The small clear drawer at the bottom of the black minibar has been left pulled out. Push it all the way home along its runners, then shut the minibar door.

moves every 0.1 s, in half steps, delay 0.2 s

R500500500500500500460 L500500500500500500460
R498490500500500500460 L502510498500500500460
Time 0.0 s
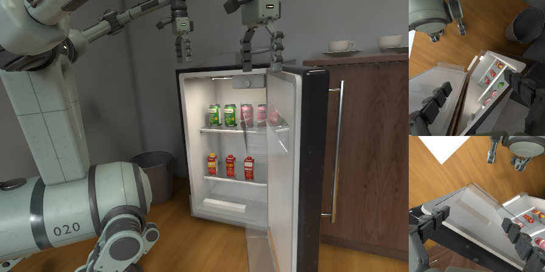C516 R533509406500600500466500594116e493460331 L479501513500600500466500594116e402454547

R494476500500500500460 L506526496500500498460
R502460500 L511548491502500494500
R518450497 L515566489503502492500
R542450493502500498460 L519582487503502490460
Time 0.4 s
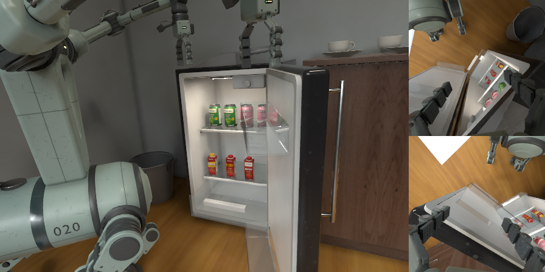C516 R533504406500600500466500594111e493458332 L480506512502600501466500594110e403456547

R566456491504502496460 L521592484503502488460e505526508
R584468490507506489460 L521596484503502486460e504524506
R590478492511510481460 L521598484503504484460
R592484493514512477460 L519598485505504482460
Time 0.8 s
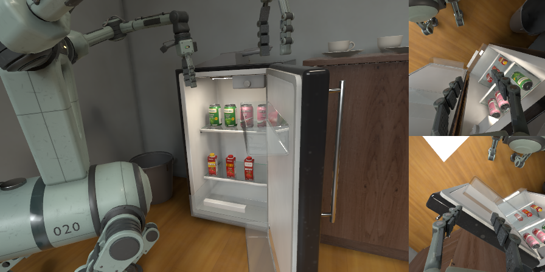C516 R548494404505600505469497595049e494455336 L485529509512599504468500595048e404461549

R592486497514512477460 L519598485505504480460
R582488500511508481473 L519596485505504480500e510534503
R570490503507504487500e508494528 L517598485505502480500e514534501
R554492504 L517598485505502480500e518542501
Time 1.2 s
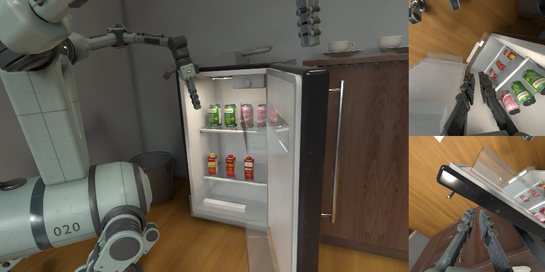C516 R565491403519598512475493597000e495456339 L489548506524597506470501596000e407469550

R539490507 L517598485506504477500e518546501
R523494506 L515598485506504477500e522550496
L515598483505504480500
L515598485505504480500
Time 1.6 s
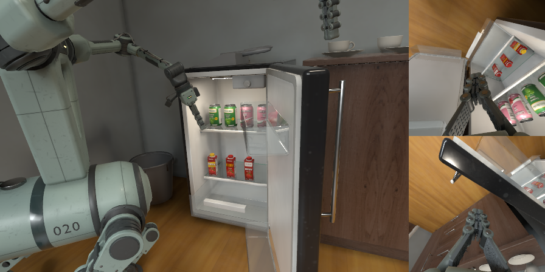C516 R574489404521597513475492597000e497455346 L493572502541591510473501596000e412479549

L513598485506504477500
L513598485506504477500e519576485
L513598485505502480500e521578478
L513598485505502482500e516582475
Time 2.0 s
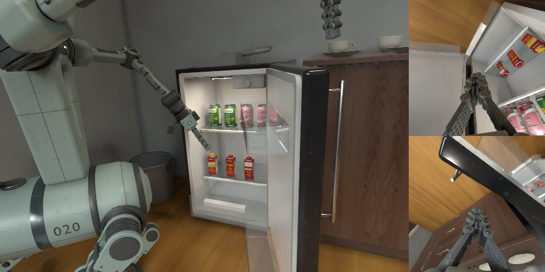C516 R574489404521597513475492597000e497455346 L496594498555583512476501597000e416495546

L511600485505502482500e512586471
L511598485505502484500e508586467
L509598485505502486500e505584462
R500500500 L507588487505502488500e505574460
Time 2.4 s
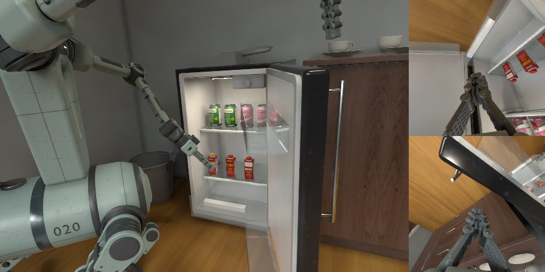C516 R574489404521597513475492597000e497455346 L498613495563576514478501598000e420514540

L505578490503502490500e503564462
L505562492501502492500e502550468
L504544494502500494500e502536476
L504524498
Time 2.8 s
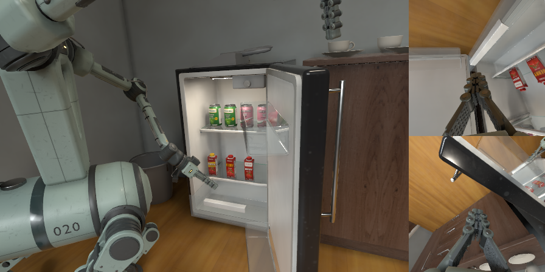C516 R574489404521597513475492597000e497455346 L499632492570570514480500598000e420528532

hold
hold
hold
L500500500
R500504500 L500504500
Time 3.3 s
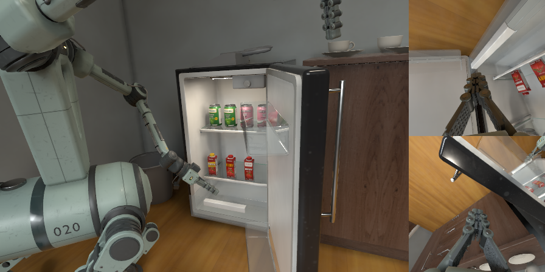C516 R574489404521597513475492597000e497455346 L500634492570570515479500598000e421530530

R500516500e500518498 L500516500e500516500
R500534500e500534500 L500532500e498532502
R500548500e500544498 L498546500e498544500
R500552500e500546496 L500552502e500548496
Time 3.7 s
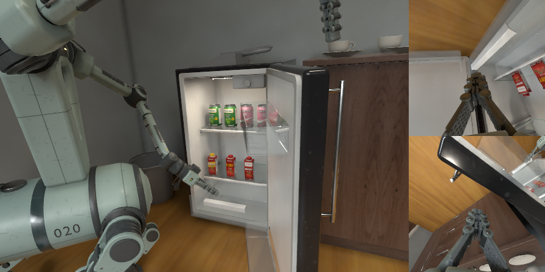C516 R574494404521597513475492597000e497459346 L499638491570570515479500598000e421534530

R500548500e500546496 L500550500e500548496
R500542500e500542500 L500542500e500542500
R500538500e500540500 L500538500e500540502
R500540500e500542500 L500542500e500542500
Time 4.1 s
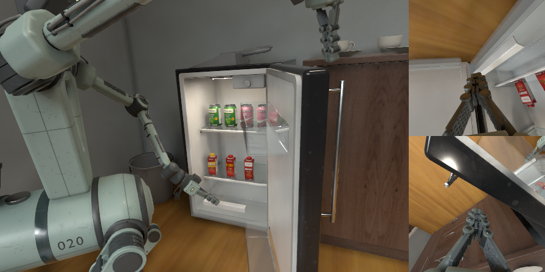C516 R574504404521597513475492597000e497469345 L499649491570570515479500598000e421544529

R500542500e500542500 L500542500e500542500
R500538500e500540502 L500538500e500538502
R500528500e498536504 L500528500e500532506
R500514500e498520504 L500514500e500520506
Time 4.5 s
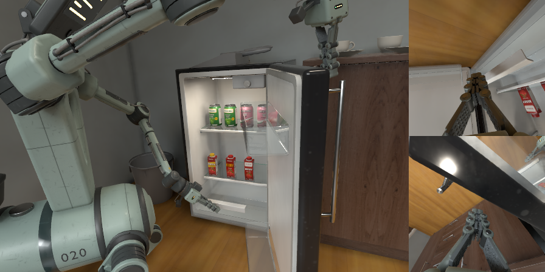C516 R574513404521597513475492597000e497478345 L500658492570570515479500598000e421553529

hold
hold
hold
hold
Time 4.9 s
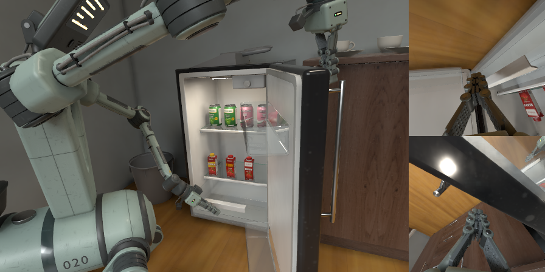C516 R574515404521597513475492597000e497480346 L500659492570570515479500598000e421556530

L505502514500498500500
L510502527500496500500
L513502535500494500500
L515500537500492500500
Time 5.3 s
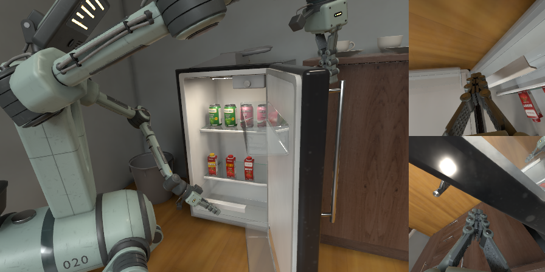C516 R574515404521597513475492597000e497480346 L501660495570570516478500598000e420556530

L519500543500492500500
L524500550500490500500e506490502
L531500568502488500500e510490501
L533500572502488500500e506490502
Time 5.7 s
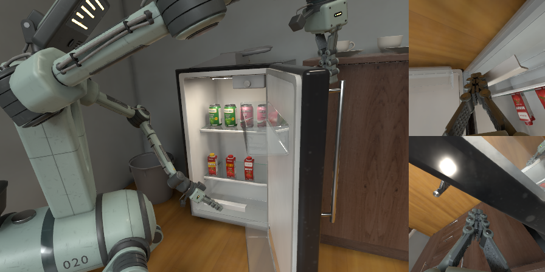C516 R574515404521597513475492597000e497480346 L504660503569570520472501596000e421554531

L531500576502488500500e506492500
L531498576502488498500e508494499
L531498576502488498500e510496497
L529498576502490500500
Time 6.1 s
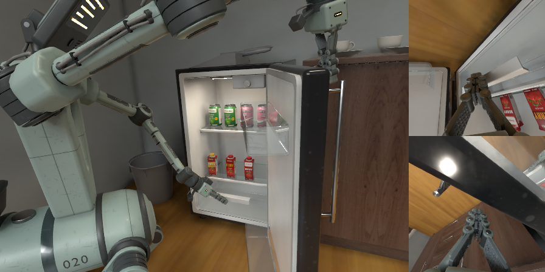C516 R574515404521597513475492597000e497480346 L512660519567570526464501593000e423553531

L527498568502490500500
L522498561502490500500
L518498549
L513498539502494498500
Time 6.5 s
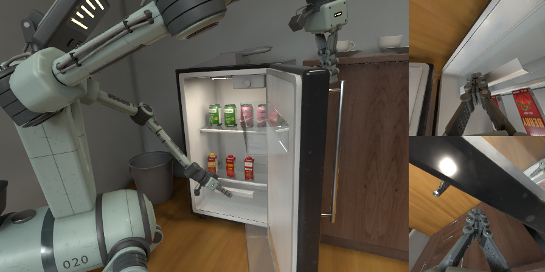C516 R574515404521597513475492597000e497480346 L518660530565570529459501591000e425552530

L510498531
L508498526504496500500
L507500516
L505502510500498500500
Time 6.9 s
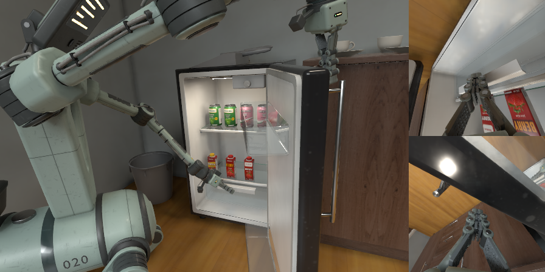C516 R574515404521597513475492597000e497480346 L520659537565569531456500590000e426553529

L502502506
hold
hold
R486500503 L489498489
R472502504 L476498474e495492510
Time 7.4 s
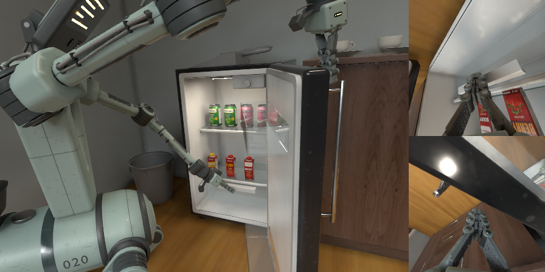C516 R574515404521597513475492597000e497480346 L521660538564570532456500590000e426553528

R464500503500498502500 L453494459498500502500
R458500501496494504500 L433490459496498504500
R444498502494490504500 L413488466495496508500
R428498505492486507500 L404484473493494513500e455468543
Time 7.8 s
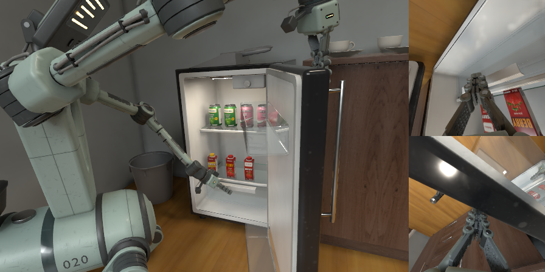C516 R567515404520597512474493596000e495480341 L511658531563571532455500589000e421550533

R414498508491482511500 L397480483491492515500e455460543
R405498515491478513500 L393480492489492517500e449458542
R397498523495478512500 L394480498487492519500e445456540
R394498530497478512500 L394480500487490519540e444458536
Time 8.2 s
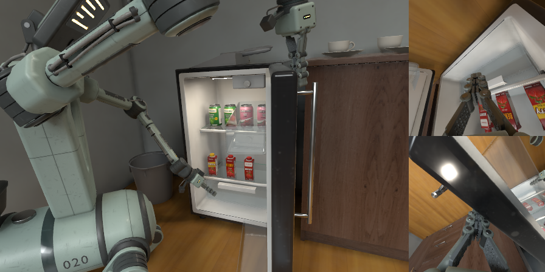C516 R549515406512599508461497592000e493479336 L489654527554579530450501587000e410542543

R396500537499476514500 L394482504487490519540e442458532
R401500545503476514500 L392482508487490521540e438458528
R404500553507478512500 L392482508487490521540e436458525
R408500559509478509500 L392482510487490519540
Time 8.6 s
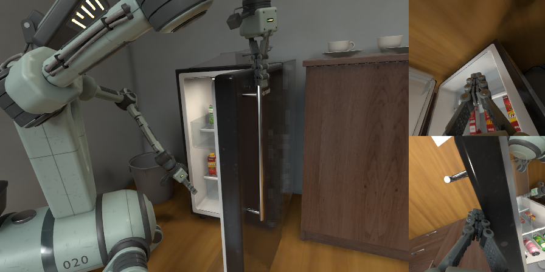C516 R529515413503600509448494585000e492478334 L468650527542587526445502583000e397533550

R412500566511476509500 L392484510487492519540e415466516
R417500572513478509500 L396484509489492517540
R421500578514478505500e510496533 L404486509493494513540
R428500583516478503500e511496537 L416490506495496510540
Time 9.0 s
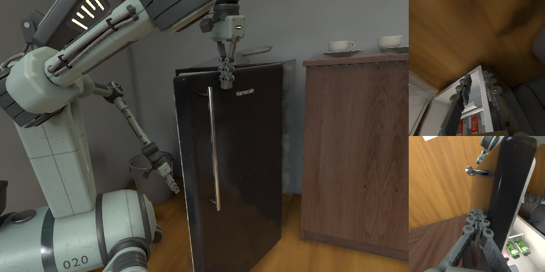C516 R507515429492598516434483573000e494478339 L442645529526595519438501579050e380526553

R434500587520478501500e511500541 L440494504494496506540
R440500592522478496500e511502545 L460498503496498504538
R447500596522478492500e512502551 L478500502
R451500600523478490500e510500555
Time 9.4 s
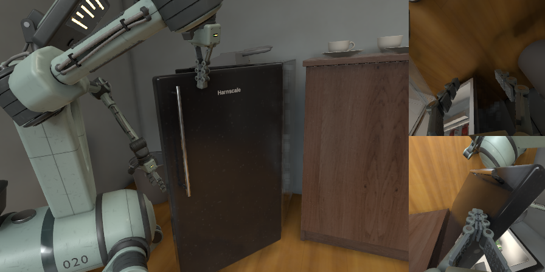C516 R494515445489596526424475560000e496478348 L429644530521596517436500577099e369521554

R461500603523480488500e508500560
R469500604523482484500e507500564
R478500608523482480500e503498568
R486500607522484476500e497496570
